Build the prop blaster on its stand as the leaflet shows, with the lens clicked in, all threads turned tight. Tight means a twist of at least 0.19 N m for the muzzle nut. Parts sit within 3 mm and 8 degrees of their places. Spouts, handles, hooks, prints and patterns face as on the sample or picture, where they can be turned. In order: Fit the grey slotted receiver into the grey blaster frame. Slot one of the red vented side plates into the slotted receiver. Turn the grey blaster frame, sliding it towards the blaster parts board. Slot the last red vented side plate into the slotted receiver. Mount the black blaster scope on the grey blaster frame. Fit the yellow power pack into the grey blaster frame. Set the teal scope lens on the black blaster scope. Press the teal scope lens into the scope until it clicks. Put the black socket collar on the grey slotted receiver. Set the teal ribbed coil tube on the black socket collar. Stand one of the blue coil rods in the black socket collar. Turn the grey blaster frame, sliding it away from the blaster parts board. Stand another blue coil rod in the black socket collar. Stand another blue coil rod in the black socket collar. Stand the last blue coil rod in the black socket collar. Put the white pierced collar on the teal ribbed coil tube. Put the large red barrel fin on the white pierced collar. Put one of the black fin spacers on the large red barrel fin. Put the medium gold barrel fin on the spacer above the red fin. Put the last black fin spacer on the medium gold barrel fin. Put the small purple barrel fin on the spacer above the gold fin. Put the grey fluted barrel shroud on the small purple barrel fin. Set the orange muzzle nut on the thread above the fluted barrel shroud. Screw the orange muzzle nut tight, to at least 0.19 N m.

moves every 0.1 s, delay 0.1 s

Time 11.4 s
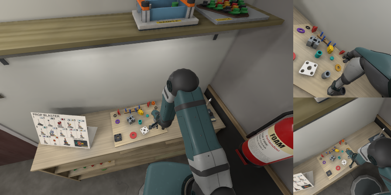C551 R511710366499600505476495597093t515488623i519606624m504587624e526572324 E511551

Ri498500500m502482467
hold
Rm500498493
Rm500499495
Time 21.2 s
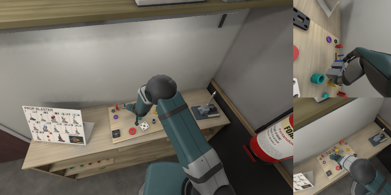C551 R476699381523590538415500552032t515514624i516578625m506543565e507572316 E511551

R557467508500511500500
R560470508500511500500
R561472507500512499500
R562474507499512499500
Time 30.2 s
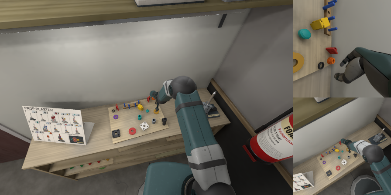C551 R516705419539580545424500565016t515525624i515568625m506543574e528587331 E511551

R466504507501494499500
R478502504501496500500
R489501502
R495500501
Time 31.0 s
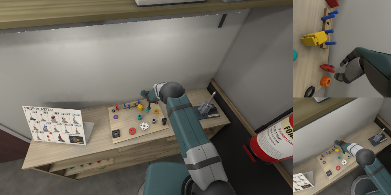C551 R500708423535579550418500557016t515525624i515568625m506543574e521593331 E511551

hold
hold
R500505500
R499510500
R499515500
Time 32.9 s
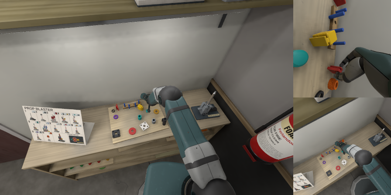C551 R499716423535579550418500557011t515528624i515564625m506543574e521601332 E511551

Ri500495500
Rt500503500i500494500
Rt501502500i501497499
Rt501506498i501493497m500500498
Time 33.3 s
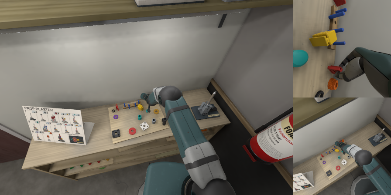C551 R499716423535579550418500557007t515530624i515561626m506543574e521601332 E511551

R500500500t501511497i502490496m500500497
Rm500500497
Rt501511497i502490497m500500497
Rm500500497
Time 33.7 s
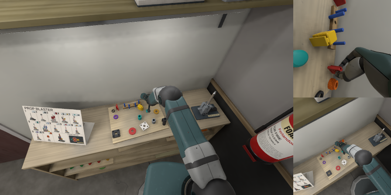C551 R499716423535579550418500557005t515531624i516560625m506543571e521601332 E511551

Ri501489497m500500497
Rm500500497
hold
Ri502489496m500500497
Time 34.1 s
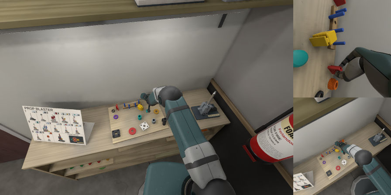C551 R499716423535579550418500557005t515532624i516560626m507544567e521601332 E511551

hold
R500500500499501501500m500500497
R500500501496504503500
R500499502492507506500
R500499503489511509500m500501499
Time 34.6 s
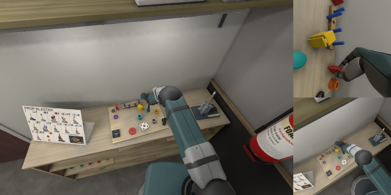C551 R499716423534582546420500560005t515532624i516560625m507544564e521601332 E511551

R501499503488514510500
R501499503488515511500
R501499503490514510500
R501500502493511508500
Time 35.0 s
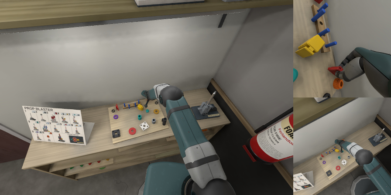C551 R499716423528593525434500575006t515532624i516560625m507545563e522601333 E511551

R500500501496507505500
R500500500
hold
hold
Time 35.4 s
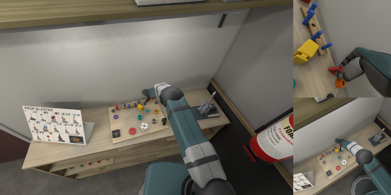C551 R499715423524595518441500580006t515532624i516560625m507545563e522602333 E511551

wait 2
Rt500505499i501495499
R500500500t499500500i500499500
Rt500498500i500502500
Rt500496500i499504500
Ri500504500
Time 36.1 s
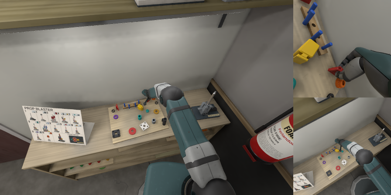C551 R499716423524595518440500580008t515530624i516561626m507545563e522602333 E511551

Ri500504500m500500501
Rm500500502
Rm500499507
R500499500t500501500i499499500m499499510
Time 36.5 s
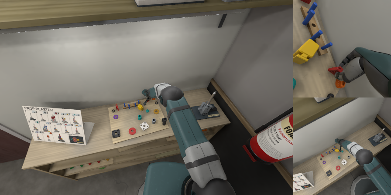C551 R499716423524595518440500580013t515527624i516566626m507545564e522602333 E511551

R499495498502497498500t501508499i501492498m499500507
R497491496503494497500t500503500i500498500m500500504
R495486494505492495500t501509498i501490497m500500501
R495483492506490494500t501515496i502485495m500500497
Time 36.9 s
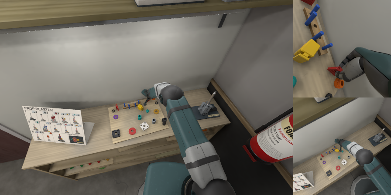C551 R498714423526594521437500578007t515531624i516562625m506543573e522599332 E511551

R496485493505491494500t501513496i502487496m500500497
R498490494503493495500t501511497i502490497m500500497
R500495497502496497500t500507498i501493498m500500497
Rt500504499i500495499m500500497
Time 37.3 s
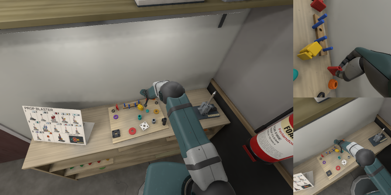C551 R497708420530590531428500569004t516533624i516561625m506543571e521592331 E511551

Rt500502499i500497499m500500497
Rt500501500i500498500m500500497
Rt500501500i500499500
Rt500501500m500500501
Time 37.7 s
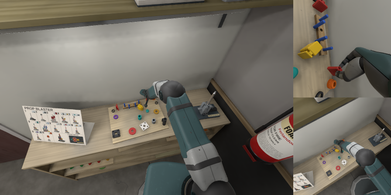C551 R497707420530590532427500568006t515532624i516561625m506544567e521592330 E511551

Rt500500499i500500499m500500503
Rt500499500m500500503
R500501499m500500503
R500505499t500502500i500498500
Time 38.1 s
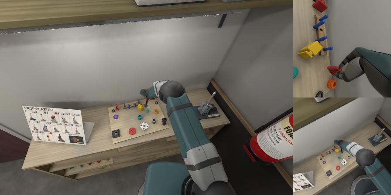C551 R497707420530590532427500568007t515531624i516562625m506544568e521592330 E511551

R500510500t501507499i501495499
R500514501t501511497i502490497m500500498
R500514501t500509497m500500497
R500511500t500505499i500494499m500500497
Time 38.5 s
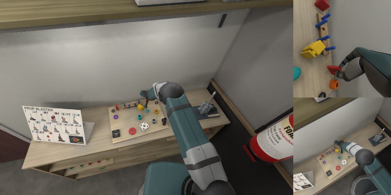C551 R497711420531590532427500568005t516533624i516561625m506543570e521595331 E511551

R500507500t500503499i500496499m500500497
Rt500502500i500497500m500501498
Rt500501500i500498500
Rt500501500i500499500m500500501
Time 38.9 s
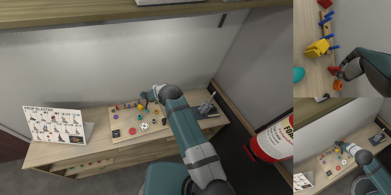C551 R497715420530590532427500568006t515532624i516561625m507544566e520598332 E511551

Rt500501500m500500503
Rt500501500i500499500m500500502
Rt500501500i500499500m500500499
Rt500499500i500501500
Rt500497500i500503500
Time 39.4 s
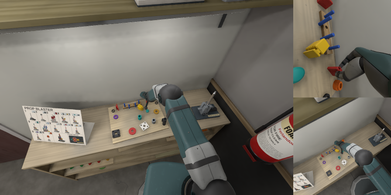C551 R497714420530590532427500568007t515531624i516562626m507544567e520598332 E511551

Rt500495500i500505500
Ri500505500m500500501
Rm500500504
Rm500500505
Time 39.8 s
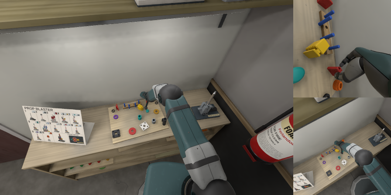C551 R497715420530590532427500568014t515526624i516567625m507544567e520598332 E511551

Rm500500505
Rm500499503
Rm499500502
Rm499500502
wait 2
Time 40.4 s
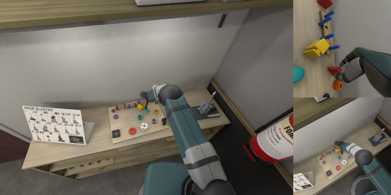C551 R497715420530590532427500568015t515526624i516568626m506543573e520598332 E511551

R497501496501498499500
R495502493502496498500
R496502492503496498500
R498501493502497499500
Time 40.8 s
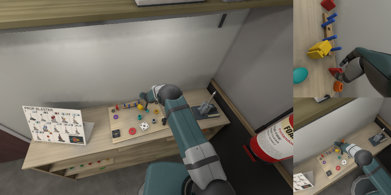C551 R496715418531588535425500566015t515526624i516568626m506543574e520598331 E511551

hold
hold
R500500500500500500500
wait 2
Rt500505500i499495500
hold
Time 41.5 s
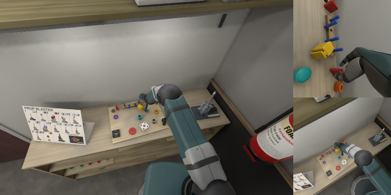C551 R495715417531588537424500565015t515526624i516568626m506543574e519597331 E511551

Rt500505500i500494500
Rt500504500i501494500
Rt500504500i501494500
Rt500504500i501494500
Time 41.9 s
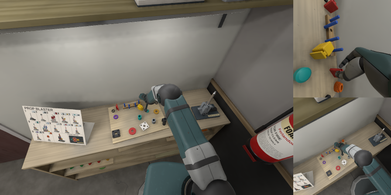C551 R495715417531588537424500565005t515532624i516560626m506543574e519597331 E511551

Rt500505500i500494500
Rt500505500i500494500
Rt500501499i500496499
Rt500505498i501493497
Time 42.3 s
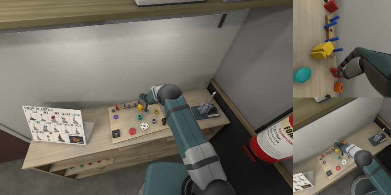C551 R495715417531588537424500565000t515536625i516555627m506543574e519597331 E511551

Rt501511496i502489495m501500497
Rt501515495i502488495
Rt502514495m500500497
Rm500500497
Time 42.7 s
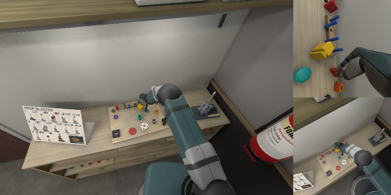C551 R495715417531588537424500565000t515536624i516554625m507543571e519597331 E511551

Rt502513496m500500497
Rm500500497
hold
Ri502488495m500500497
hold
R501496500
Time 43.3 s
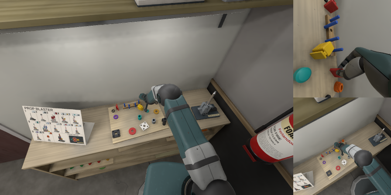C551 R495715417531588537424500565000t515536624i516554625m506544567e519597331 E511551

R502488499m500501498
R508483498500501500500
R517482495500503500500
R530483491501505500500
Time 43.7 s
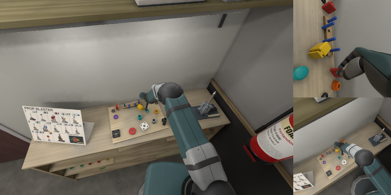C551 R497711417531588537424500565000t515536624i516554625m506545564e520593330 E511551

R543483487501507500500
R553483484500508500500
R559483483500510500500
R563483482500511500500
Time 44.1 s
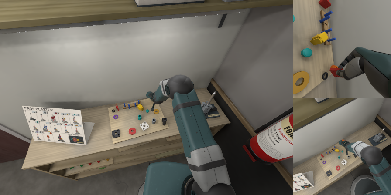C551 R513704411534587535430499572000t515537624i516554625m506545564e528582329 E511551

R564483482500511500500
R564483482500511500500
R565484481500512500500
R565484481500512500500
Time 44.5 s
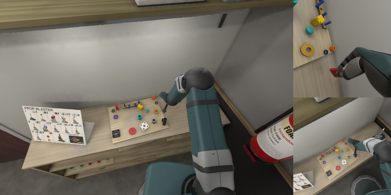C551 R539697403539587529443498582000t515537624i516554625m506545564e540571325 E511551

R565483482500512500500
R565483482500513500500
R565483482500513500500
R565483482500513499500
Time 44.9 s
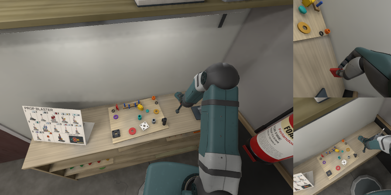C551 R565690395543587522459497591000t515537624i516554625m506545564e553563320 E511551

R565483481500513499500
R563486482500513499500
R558489485500512500500
R549495490501510500500
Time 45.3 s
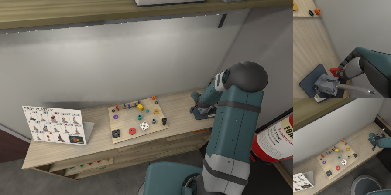C551 R592683387547587514476497597000t515537624i516554625m506545564e564558313 E511551

R537501496501507499500
R525507499500504499500
R516511502t503513496i502488496m500500499
R508510502500501500500
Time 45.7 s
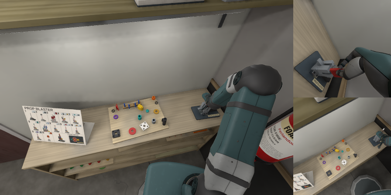C551 R608683385548587509487496599000t515537624i516554625m506545564e571559312 E511551

R504505501
hold
hold
hold
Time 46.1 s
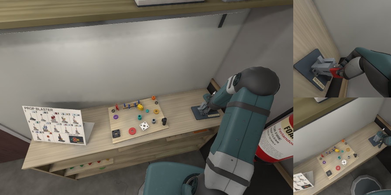C551 R610685385548587509488496599000t515537624i516554626m506545563e573562313 E511551

hold
R500503500501499498500
R500507500501498497500
R501509500500498498500
R501510499
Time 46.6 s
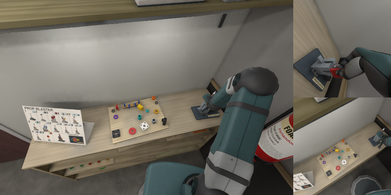C551 R610687385550586510487496599000t515537624i516554626m506545563e573563314 E511551

R501512499500500500500
R500515499500501501500
R500514499
R500510499
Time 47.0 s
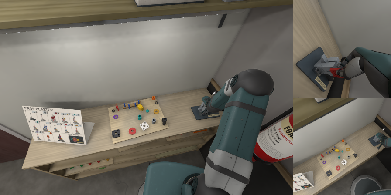C551 R610692385550586510487496599000t515537624i516554626m506545563e575567316 E511551

R499505499501500500500
hold
R500500500
hold
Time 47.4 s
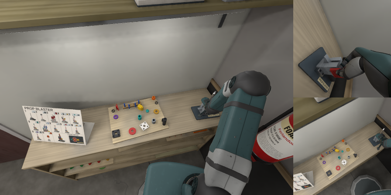C551 R610695385550586510487496599000t515537624i516554626m506545563e575569317 E511551

hold
hold
Rt501506498i501493498
Rt501500500i500499500
Rt500498500i500502500
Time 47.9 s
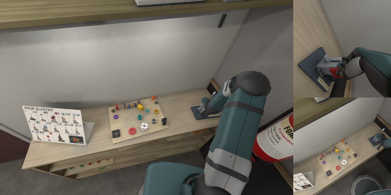C551 R610695385550586510487496599000t515537624i516555626m506545563e575569317 E511551

Rt500496500i500504500
Rt500495500i499508499m500500502
Rm500498504
Rt500499500i499504500m500499507
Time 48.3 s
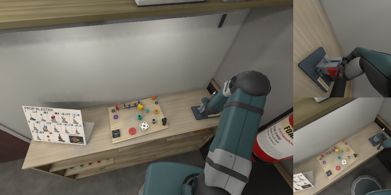C551 R610695385550586510487496599004t515532624i516559626m506545563e575569317 E511551

Ri500501500m500500504
R499498500i500499500m500500502
R497495500m500500502
R495493500
